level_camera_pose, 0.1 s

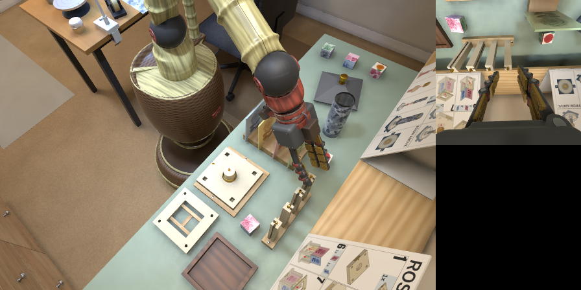R 170 649 304, 36 88 -31, 65 0 76, 46. Camera 848, -8 86 51, 100 9 0
R543662326536588469565500576046

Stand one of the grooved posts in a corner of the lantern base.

R543664326536588469565500576029
